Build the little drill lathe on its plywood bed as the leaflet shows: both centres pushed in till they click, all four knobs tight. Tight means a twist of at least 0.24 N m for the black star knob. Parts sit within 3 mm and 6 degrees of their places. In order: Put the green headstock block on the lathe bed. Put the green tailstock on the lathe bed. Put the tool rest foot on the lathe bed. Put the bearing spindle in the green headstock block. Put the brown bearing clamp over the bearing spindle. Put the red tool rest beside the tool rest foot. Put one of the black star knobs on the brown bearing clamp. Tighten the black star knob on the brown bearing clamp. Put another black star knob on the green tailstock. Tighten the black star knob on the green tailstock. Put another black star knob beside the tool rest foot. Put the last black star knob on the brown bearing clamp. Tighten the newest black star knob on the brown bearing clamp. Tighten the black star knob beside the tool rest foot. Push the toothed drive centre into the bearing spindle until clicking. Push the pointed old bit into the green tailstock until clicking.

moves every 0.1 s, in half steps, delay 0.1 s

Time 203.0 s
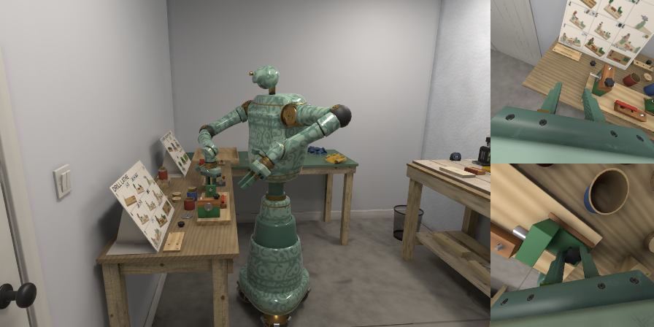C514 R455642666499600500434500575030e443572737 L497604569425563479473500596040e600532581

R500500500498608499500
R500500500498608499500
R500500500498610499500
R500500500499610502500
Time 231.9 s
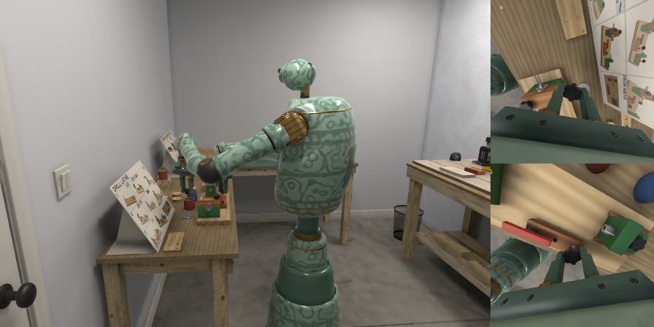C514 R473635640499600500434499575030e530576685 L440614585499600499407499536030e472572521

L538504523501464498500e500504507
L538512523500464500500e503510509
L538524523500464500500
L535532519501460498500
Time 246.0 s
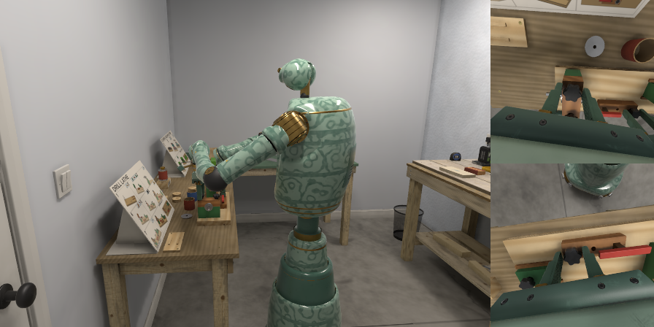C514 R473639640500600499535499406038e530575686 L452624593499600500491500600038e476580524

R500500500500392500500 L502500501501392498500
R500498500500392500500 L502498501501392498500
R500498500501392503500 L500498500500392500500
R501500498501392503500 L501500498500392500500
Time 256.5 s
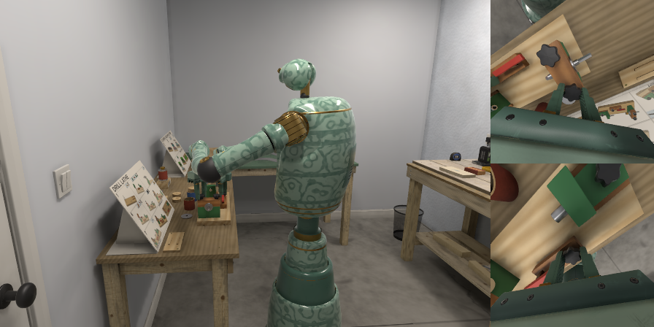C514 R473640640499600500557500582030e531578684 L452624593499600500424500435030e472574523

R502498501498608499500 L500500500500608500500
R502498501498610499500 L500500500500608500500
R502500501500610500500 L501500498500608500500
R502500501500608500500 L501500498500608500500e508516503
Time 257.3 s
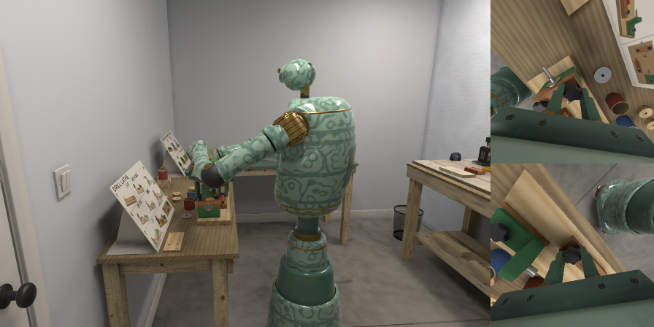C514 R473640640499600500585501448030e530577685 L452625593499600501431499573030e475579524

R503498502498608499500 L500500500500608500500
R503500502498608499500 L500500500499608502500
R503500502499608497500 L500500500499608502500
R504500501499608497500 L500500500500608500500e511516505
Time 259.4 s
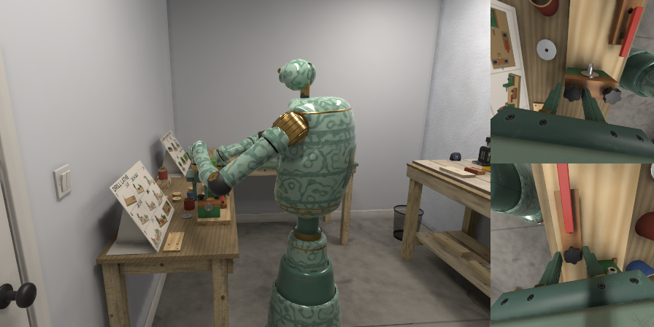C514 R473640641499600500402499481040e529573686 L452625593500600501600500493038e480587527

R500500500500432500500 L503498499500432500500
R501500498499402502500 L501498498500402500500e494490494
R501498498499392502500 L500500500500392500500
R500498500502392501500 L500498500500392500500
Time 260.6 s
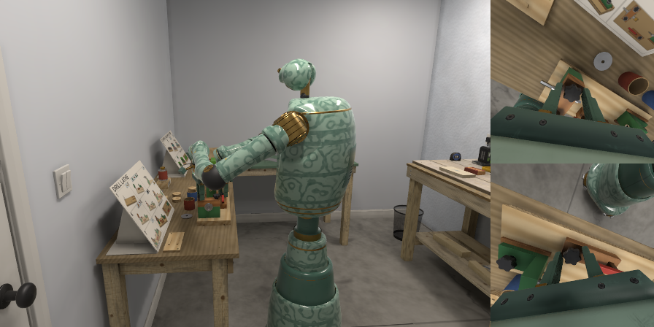C514 R473640641500600499576500435038e530576685 L452625592499600501444499583038e475579524

R500498500501392503500 L502498501500392500500
R500498500500392500500 L501500498501392498500e495492497
R503500499500392500500 L500498500501392498500
R501500498500392500500 L500500500500392500500
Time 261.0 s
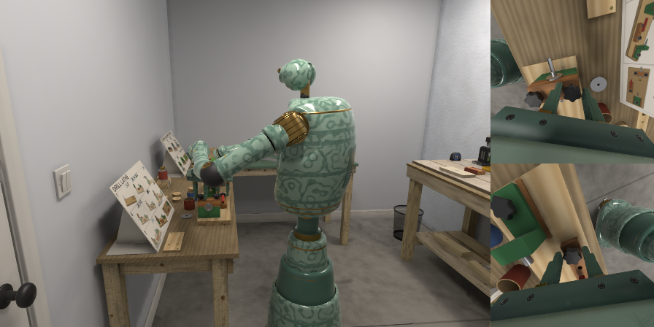C514 R473640640500600499600501509038e530577685 L452625593499600501401499517038e474577523

R500500500502392501500 L502498501500392500500
R500498500501392503500 L503498499500392500500e497490498
R502498501499392502500 L501500498501392498500
R502498501500392500500 L500500500501392498500
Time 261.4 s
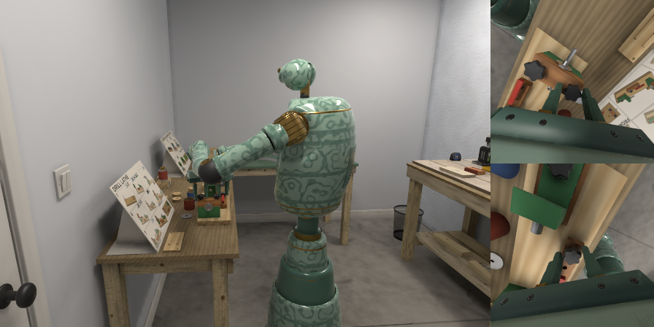C514 R473640641499600499562501578038e531577685 L452625593499600501419500441038e473574523

R500500500502392501500 L500498500500392500500
R501500498502392501500 L501498498500392500500
R501500498500392500500 L501498498500392500500e497492498
R501498498500392500500 L502498501500392500500
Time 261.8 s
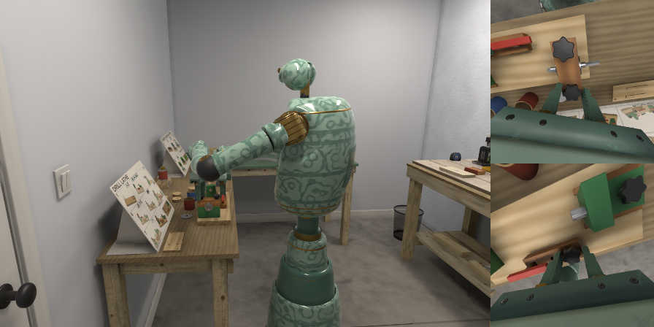C514 R473640640499600500487500599038e531578684 L452625592499600500487500401038e471571522

R500500500499392502500 L502500501501392498500
R502500501499416502500 L500500500501416498500
R502500501500458500500 L501498498500458500500
R500498500
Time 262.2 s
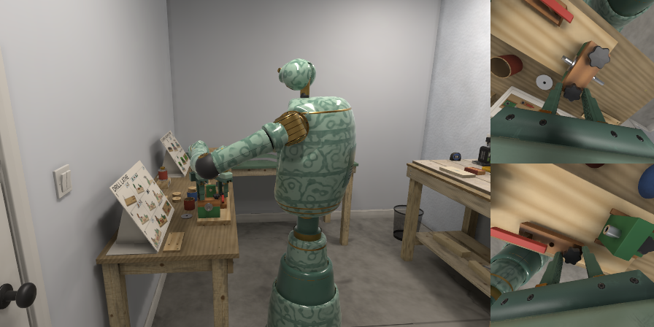C514 R473640641499600499434500575038e531578684 L452625593500600501544501410038e470569522

hold
R500498500500500500462 L500500500500502500462
hold
hold
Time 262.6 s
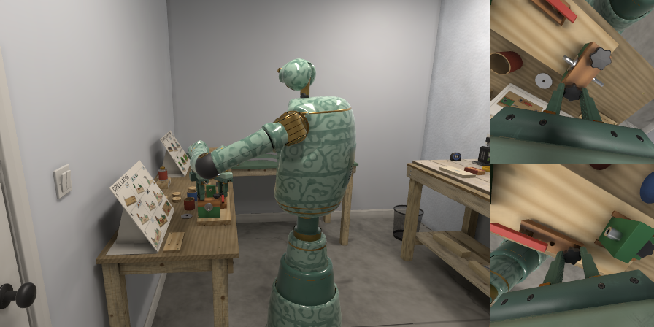C514 R473640641500600499434500575030e531578684 L452625593500600501544501410030e470569522

L500500500500500500500
R500500500500526500500 L500500500500524500500
R500500500500568500500 L500500500500566500500
R500500500500596500500 L500500500500596500500
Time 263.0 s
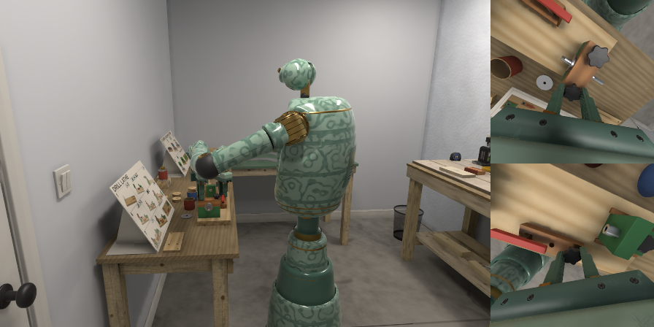C514 R473640640499600499453500588030e531578684 L452625593500600501523501403030e471570522

R502500501500606500500 L500500500500608500500e506518502
R502500501500608500500 L500500500500608500500
R502500501500610500500 L500500500500608500500
R502500501498610499500 L500500500502608501500
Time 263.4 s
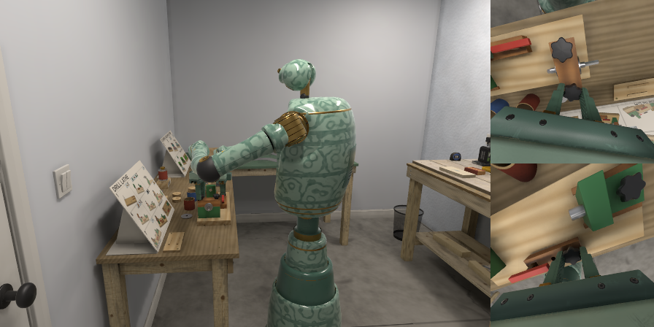C514 R473640640499600500530501595030e531578685 L452625593500600500446500416030e472573522

R502500501498608499500e501502498 L500500500502608501500
R502500501498608499500 L500500500500608500500
R502500501498608499500 L501500498500608500500e509516504
R502500501498608499500 L500500500500608500500
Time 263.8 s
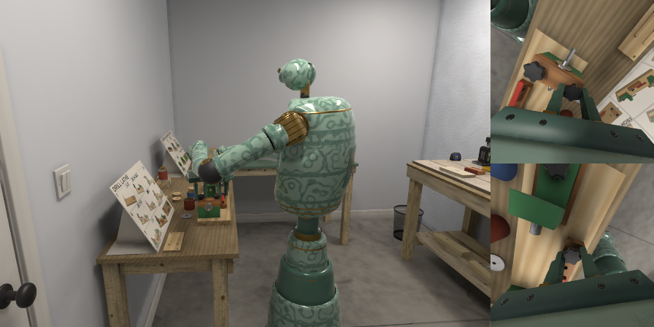C514 R473640640499600499590501545030e531578685 L452625593500600501402500480030e473575523

R502500501500608500500 L500500500500608500500
R502500501501608498500 L500500500500610500500
R502500501501608498500 L500500500500610500500e508516503
R502500501498610499500 L500500500500608500500
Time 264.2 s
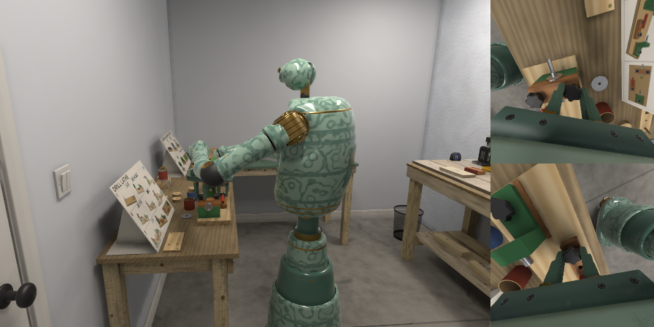C514 R473640640499600500594501467030e530577685 L452625593500600501418499558030e474578524

R503500502498610499500 L500500500500608500500
R503500502499608497500 L500500500502608501500
R503500502499608497500 L500500500502608501500e509516504
R503500502499608497500 L500500500501608503500
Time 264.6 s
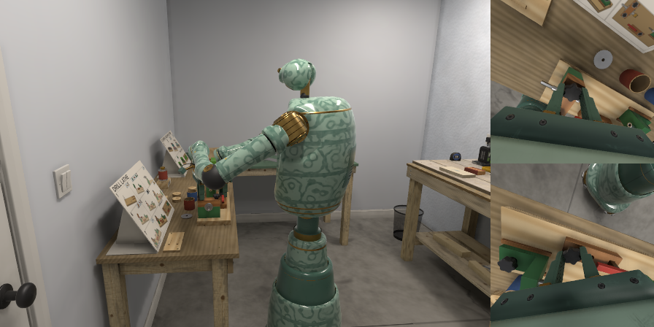C514 R473640640498600500541501409030e530576685 L452625593500600500485500599030e476581525

R503500502497608498500 L500500500502608501500
R503500502497608498500 L500500500502608501500e509516504
R503500502498608499500 L500500500502608501500
R503500499498608499500 L500500500502608501500
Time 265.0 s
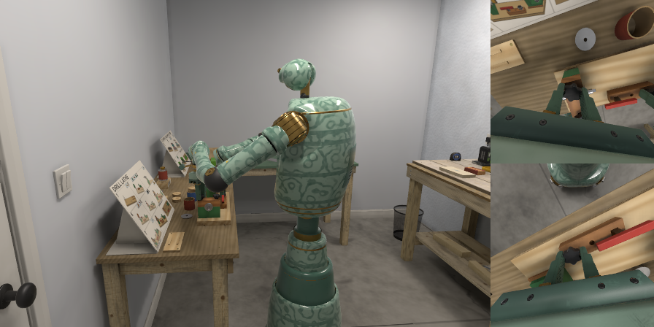C514 R473640640499600500463500407030e529575686 L452625592500600500560500580030e477584525

R503500499498610499500 L500500500500610500500e510516507
R503500499498610499500 L500500500500610500500
R502500501498612499500 L499500502500610500500
R501500503500588500500 L500500500500588500500
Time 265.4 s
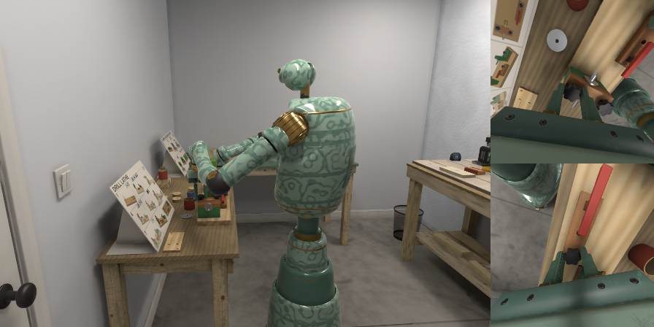C514 R473640640499600499408499461030e529574686 L452625593500600501599500513030e479586527

R501500503500546500500 L500500500500546500500
hold
hold
R502498501500504500510 L500500500500506500510
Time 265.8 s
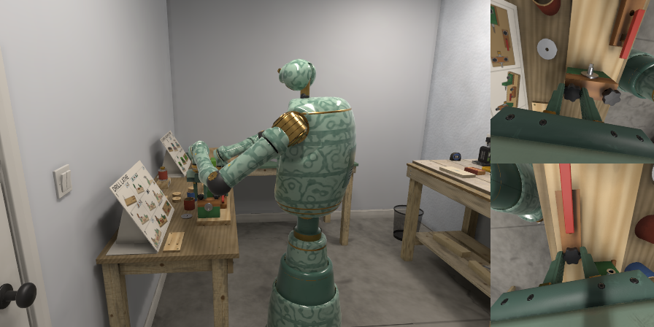C514 R473640640499600499402499478030e529574686 L452625593500600501600500495030e479587527

hold
R500500500500504500500
Re502506497 L503498499
hold
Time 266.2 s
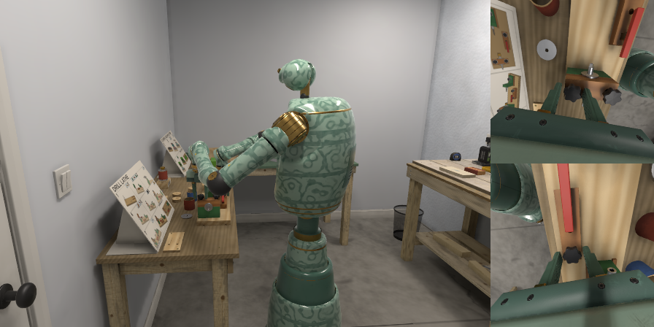C514 R473640641499600499402499481040e529574686 L452625593500600501600500493040e480587527

R501498498
hold
hold
R500470500 L500468500
R502440501 L501436498502498501500
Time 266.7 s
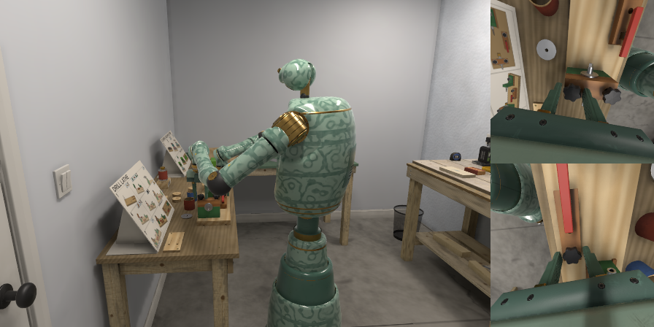C514 R473638640499600499402499480040e529573686 L452623593500600501600500493040e478585527

R502426501 L496424488505494503500e476460479
R500432500500492500500 L492434476511488505500
R500456500500454500500 L487456462517480507500
R501484498500414500500 L484480453520474509500
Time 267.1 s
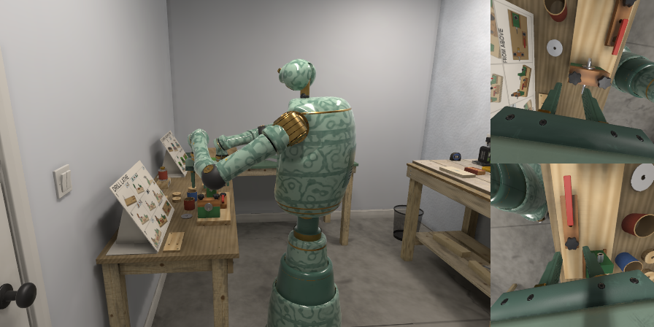C514 R473625641499600499406499467040e528566690 L450609588495600508600505502040e476579519

R501498498501396498500 L482494447522472510500
R500500500502392501500e503518492 L481496446522474510500
R500498500500390500500 L481496446521474512500
R502500501500390500500 L481496446523472513500e550524440
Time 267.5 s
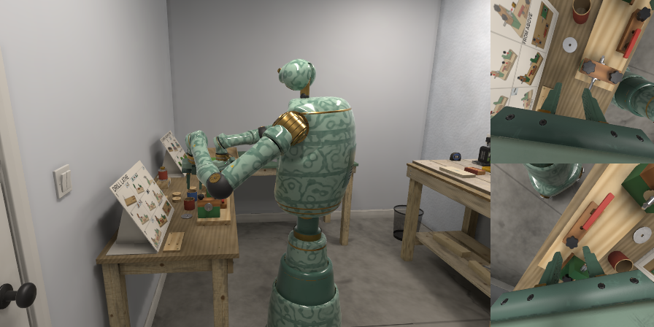C514 R473625641499600499457499410040e528569689 L446608576484596523597510523040e484584504

R500500500502390501500 L481496446524472511500e554522442
R501500498502390501500 L481496446522472510500e555516443
R501498498502390501500 L481494446521474512500e556512446
R502500501500390500500 L481494446523474513500e560512451
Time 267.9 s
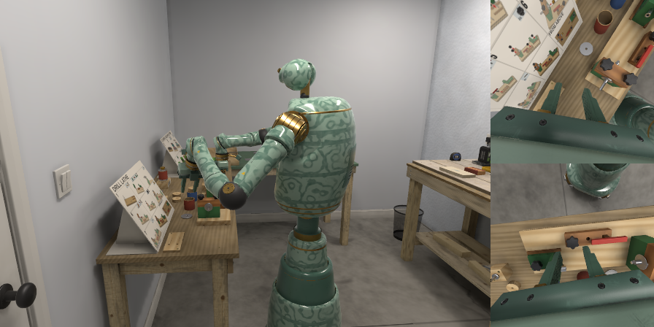C514 R473625641499600500537500407040e529572687 L441607565471589534589512544040e496588492

R502500501500390500500 L481494446524472511500e561514456
R500500500500392500500 L481494446522472510500e561514464
R501500498502392501500 L479494445522474510500e562518472
R500498507503396502500 L479494445523474513500e566522481
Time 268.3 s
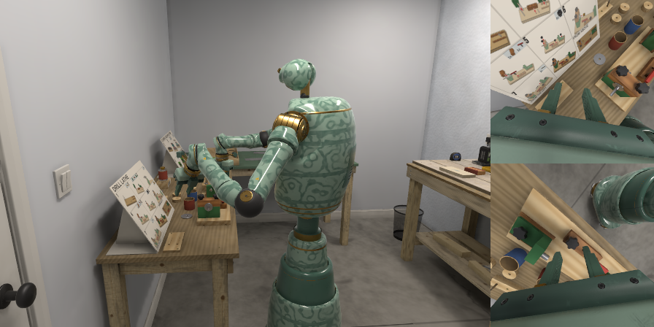C514 R473625641499600499593500463040e530575686 L437606553457580542577509563040e509591484

R500500543511426505500 L480494443523472513500e564526490
R498500585520458509500 L482492444522472510500e560528500
R498500607525474510500 L481492446522472510500
R497500609527478511500 L481494446521474512500
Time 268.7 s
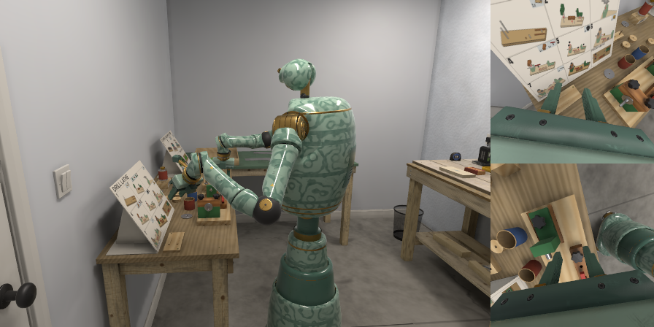C514 R472625656493599511600506503040e535575692 L433604541442568544562502578040e522596483

R496498606525478512500 L487496465512484508500
R497498604525478512500 L496498488503494502500
R496498606527478511500 L500500500500498500500
R496498606527478511500
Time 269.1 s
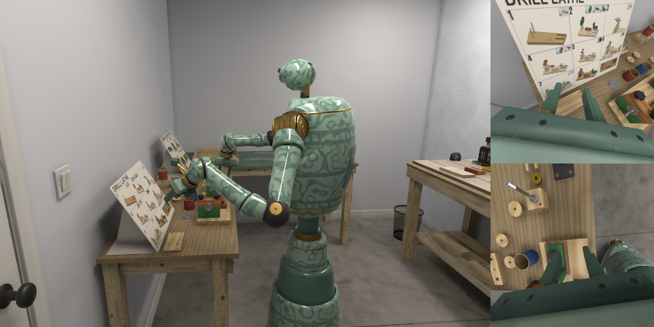C514 R472625679482594528597512522040e544575701 L431604536436564543556500583040e526598484

R496496606525478512500
R497496604525478512500
R496496603525478512500
R495496605525476512500
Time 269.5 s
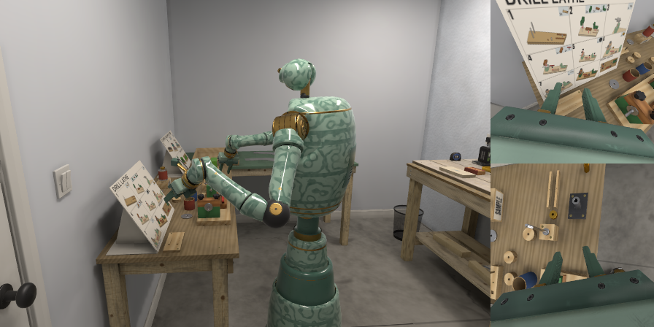C514 R470624701469586541591514540040e554573708 L431604536436564543556500583040e526598484

R495498605525476512500
R496500603525478512500
R497506601525478512500
R497514601525478512500
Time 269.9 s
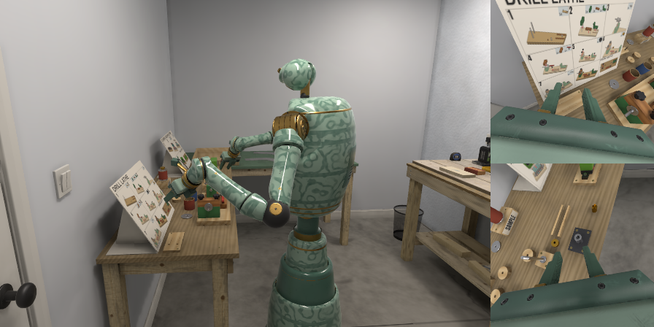C514 R469624724455574549581512557040e564570713 L431604536436564543556500583040e526598484

R496526599524478514500
R497536594524478514500
R496546589523478513500
R496556584521480512500
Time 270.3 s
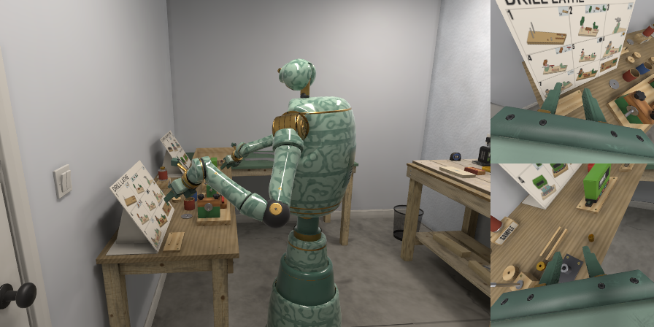C514 R468632744441560553570506571040e569572714 L431604536436564543556500583040e526598484

R494560580519482511500
R496560570518484510500
R501538542511490505500
R504516512503496502500
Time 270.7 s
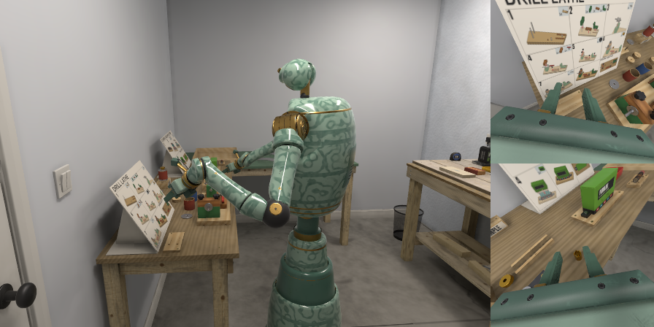C514 R468643759432550553561500579040e565578710 L431604536436564543556500583040e526598484

hold
hold
R490514508502502501497
R483528515502502501494
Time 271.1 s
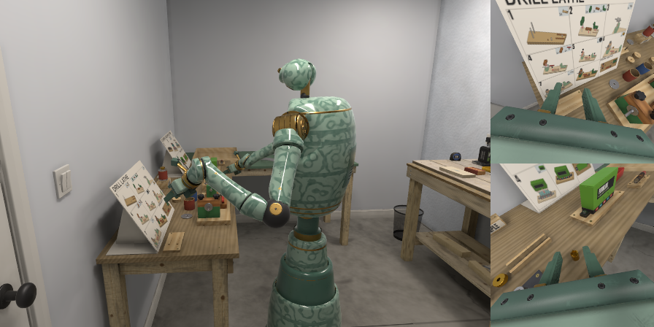C514 R467644759431549553561500579040e563580708 L431604536436564543556500583040e526598484

R481534514
R484530513
R493520507
hold
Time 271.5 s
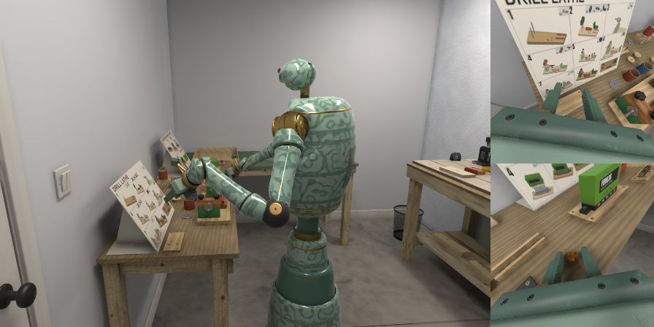C514 R464651762431550553561500579034e554584700 L431604536436564543556500583040e526598484

hold
R501500498500500500466
R500500500
hold
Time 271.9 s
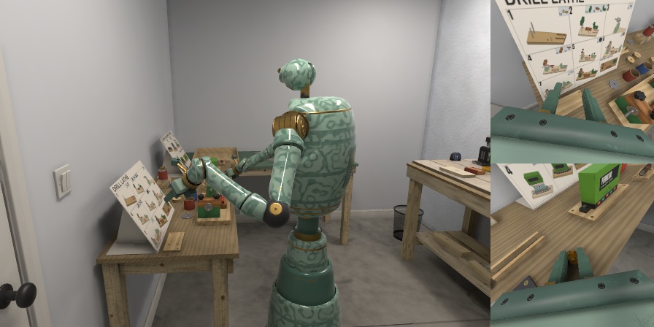C514 R464651762431550553561500579017e554584700 L431604536436564543556500583040e526598484

R500498500
hold
hold
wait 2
R500474500 L517510528502514501510
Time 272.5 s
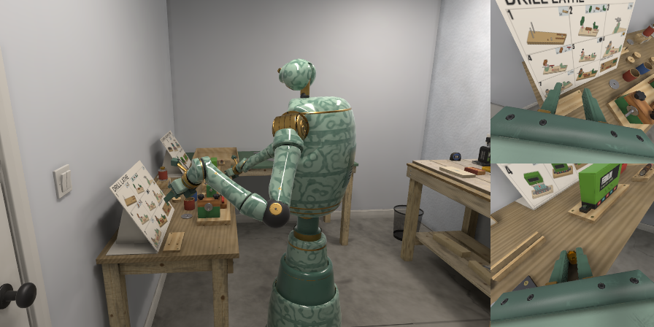C514 R464651762431550553561500579017e554584700 L431604536436564543556500583040e526598484

R499452497 L532520556503528502520e510510509
R502444479493500500500 L537522563503532502500e508504503
R502442461487500498500 L535520560503532502510e490456454
R500440442482500498500 L533522558503532502500e457382399
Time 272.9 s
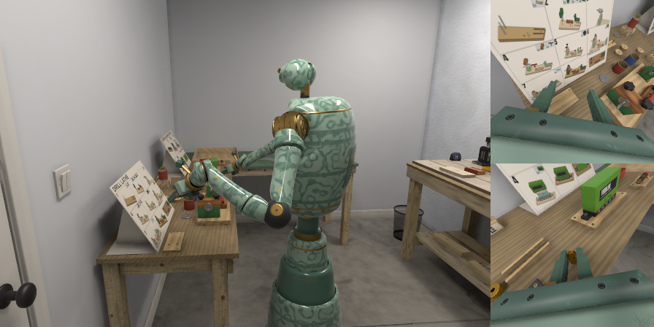C514 R464641759431551552562503579017e562575710 L437608547445562555570499571070e527596481

R498438428478500497500 L534524557503530502500e423334395
R496444430478502497500 L533522551503528499510e412340434
R497460447483500496500 L526514537503522499500e430386472
R497472462488500497500 L519510525503516499500e451426491
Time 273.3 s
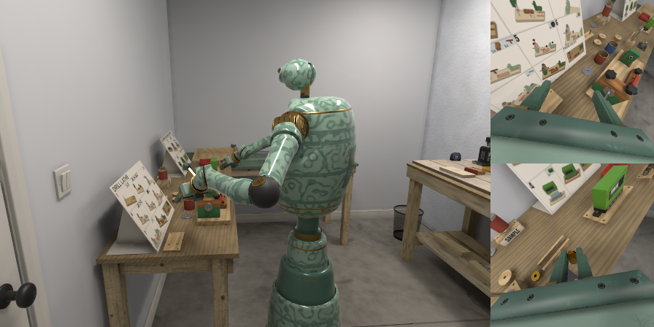C514 R464629745433559545563513577017e567567716 L443613559457561567584500555080e511567466

R499476466489500498500 L517508518503512499500e460444499
R498474467490500501500 L515508517502512501500e462454506
R500476468490500501500 L514508519502512501500e463458509
R498476467491500499500 L513506521502512501510e463462511
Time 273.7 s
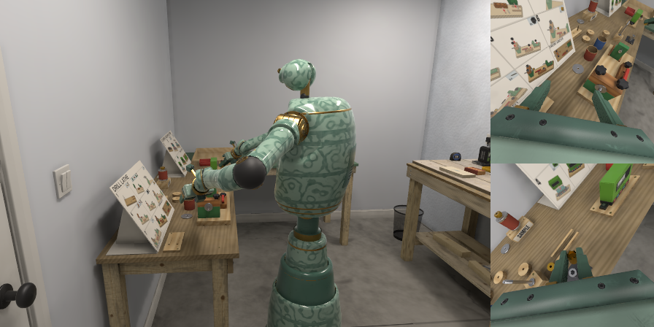C514 R463624738434563540563518576017e568564717 L447615564463560571589499546080e503557467

R497482464489500498500 L514508519500512500500e465464513
R497484464488500499500 L517510518500512500500e468472515
R499486466488500499500 L515508520500510500500e470476516
R499486466489500498500 L517508521501510498500e471480519
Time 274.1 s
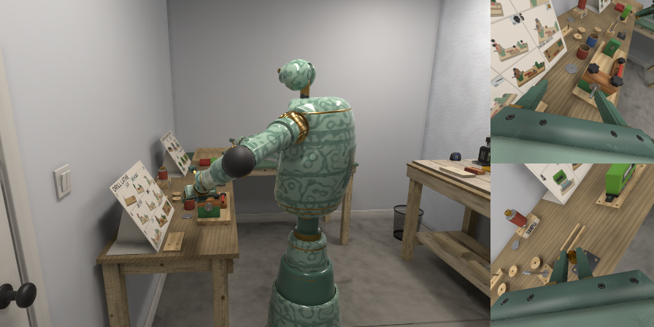C514 R463620731434566535563523574017e568562718 L449617568469559575592500539090e496551470

R499486466489500498500 L515510520500512500500e471478519
R497486447484502499500 L519514529502516501510e458474530
R497486416475502498500 L531520547502526501500
R494488390467502495500 L539524557502532501510
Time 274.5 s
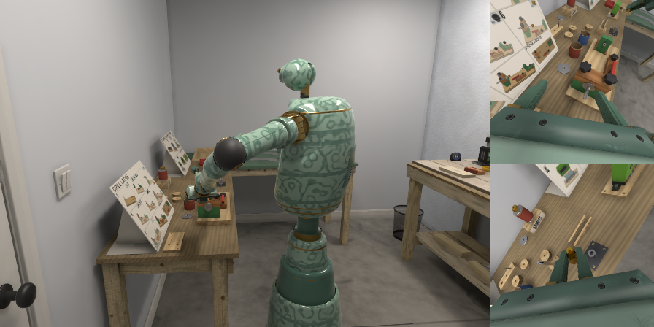C514 R462618723435570530564529571017e568561718 L452619573475558577595500531100e490547474

R493494382465502495500 L541526561502534501500
R495500378465502495500 L534522550502528501500
R495502378463500494500 L519510525502516501500
R495500378462500496500 L508502506
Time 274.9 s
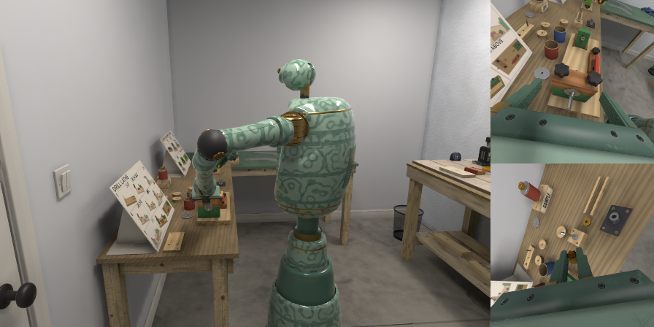C514 R461617696438578510566545560017e561563716 L460624586494557582600501507110e477543489

R495498378463502497500
R495498378465502495500
R495500378465500495500
R496504381462502496500
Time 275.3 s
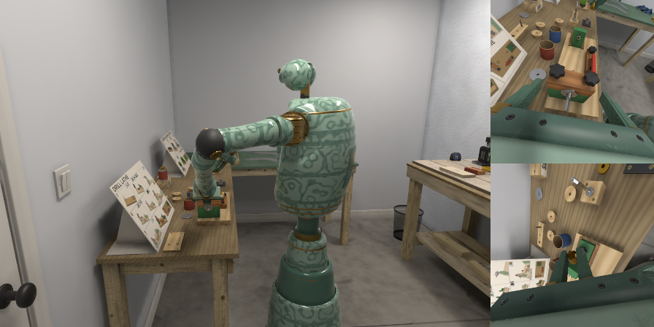C514 R460616670441580490569557545017e554567711 L461624586495557582600501506110e477543489

R496510381463502497500e467526470
R494518383465502495500
R495530386466500497500
R496540391466500497500
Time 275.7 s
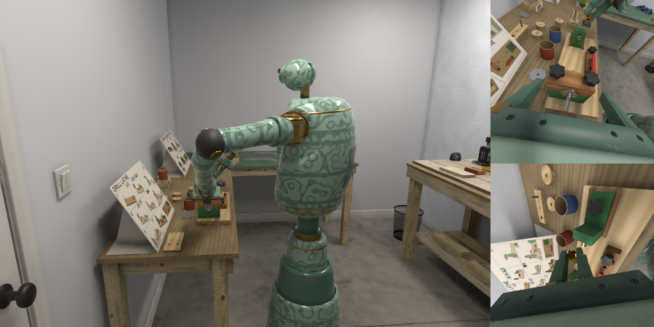C514 R458620644443576469571564527017e547574703 L461624586495557582600501506110e477543489

R497550397468502498500
R498554400469502499500
R497556401471502497500
R496546420475502498500
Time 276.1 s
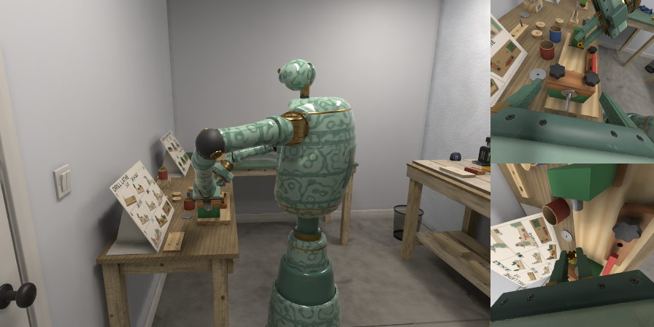C514 R457631622444568453573567511017e544586692 L461624586495557582600501506110e477543489

R499524458
hold
hold
hold
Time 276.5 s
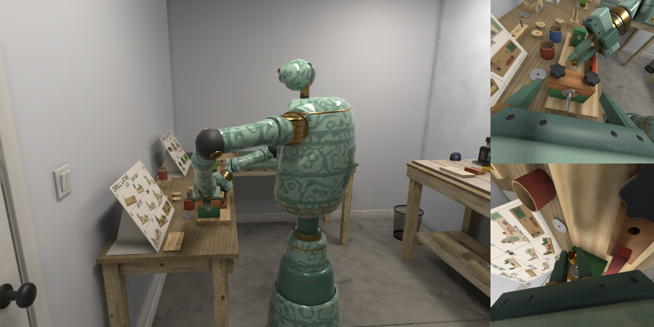C514 R457635614444564448574567505017e544589688 L461624586495557582600501506110e477543489

hold
R501502496500500486500
R501502488500500471500
R503502485502502465500
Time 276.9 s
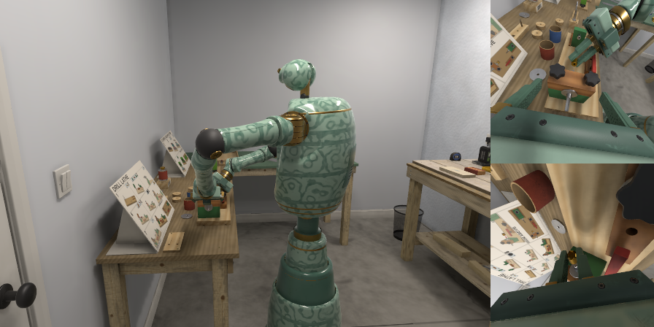C514 R457636613449568447578562504017e540587687 L461624586495557582600501506110e477543489

R504500483502502465500
R506500484502500465500
R505500486502500468500
R503498492502500479500
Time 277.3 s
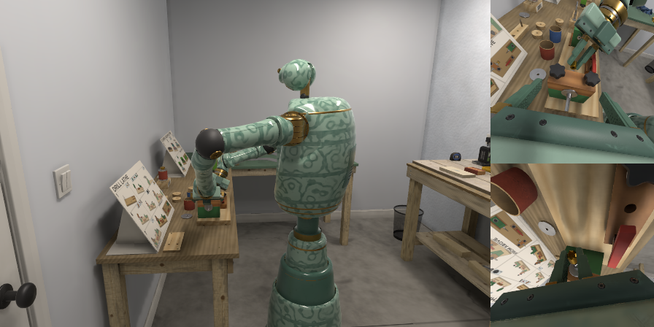C514 R458636609468579448592540504017e531581682 L461624586495557582600501506110e477543489

hold
hold
R501498498500500500500
hold
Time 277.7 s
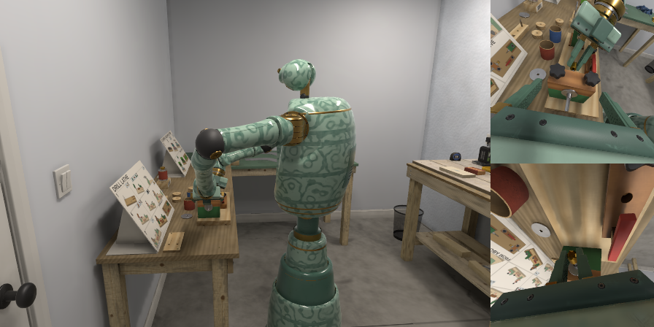C514 R458636609473581449594534504017e530580681 L461624586495557582600501506110e477543489

L501506503
R503498495502502501500 L499518509
R503498492 L500528514497502501500e497534512
R502498489 L500530514
